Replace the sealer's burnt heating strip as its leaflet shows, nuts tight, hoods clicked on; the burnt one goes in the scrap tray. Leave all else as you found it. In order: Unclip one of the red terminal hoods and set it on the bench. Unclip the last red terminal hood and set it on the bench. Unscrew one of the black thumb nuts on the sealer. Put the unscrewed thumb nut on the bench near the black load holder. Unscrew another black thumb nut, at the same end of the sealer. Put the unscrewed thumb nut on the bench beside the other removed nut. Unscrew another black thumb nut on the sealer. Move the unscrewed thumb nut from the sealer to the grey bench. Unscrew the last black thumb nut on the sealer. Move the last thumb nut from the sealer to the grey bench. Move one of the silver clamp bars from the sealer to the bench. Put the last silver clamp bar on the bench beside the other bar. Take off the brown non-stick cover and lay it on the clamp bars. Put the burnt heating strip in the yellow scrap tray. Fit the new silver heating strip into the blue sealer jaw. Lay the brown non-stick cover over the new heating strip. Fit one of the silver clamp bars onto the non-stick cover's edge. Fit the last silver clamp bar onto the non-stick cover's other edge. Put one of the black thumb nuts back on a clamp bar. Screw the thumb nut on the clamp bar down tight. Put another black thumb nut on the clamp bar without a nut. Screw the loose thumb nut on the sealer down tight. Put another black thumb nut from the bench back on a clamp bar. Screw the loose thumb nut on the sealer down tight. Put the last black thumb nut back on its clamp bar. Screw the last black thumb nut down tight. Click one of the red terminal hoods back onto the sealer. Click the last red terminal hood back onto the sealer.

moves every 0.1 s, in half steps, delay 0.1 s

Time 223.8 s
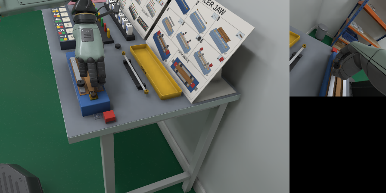C543 R469619401502600500511500401025t519534648i531578649m508579650r486548580e388551386

R502498499502574503500
R500496500501548502500m500496500
Rt500503500i500497500m501500500
Rt500500501i500497501
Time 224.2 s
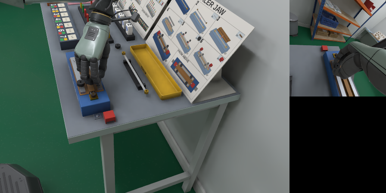C543 R469618401501600500461500408019t520537648i531575649m508576650r486548580e403541391

R498500501501500502500t500503499i499500500m500497499
Rt501517494i498494497m499490496r500500497
R500500500501496502500t502521493i498492497m499489496r500500496
R500500500501470502500t502523492i499490496m499488495
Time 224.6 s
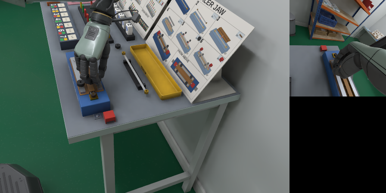C543 R469618401501600500460500408017t520539648i530574649m508575650r486548579e404540391

R498500501500440500500i499490497r500500497
R496500501499424498500t501525491i499488496m499487495r500500497
R497500499499420498500t502528489i498487496m499485494r500500497
R497500499500420500500t502531487i498485495m499484493r500501497
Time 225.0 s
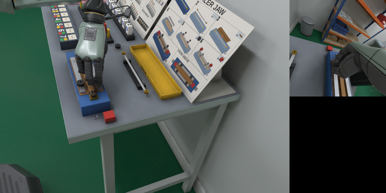C543 R469618401500600500498500400014t521540648i531573649m508574649r486548574e392548388

R497500499500418500500t502533485i497485494m500483492r500501497
R496500498501418497500t502532486r500501497
R496500498501420497500t501530487i497486495m500484493r500501497
R498500497501422497500
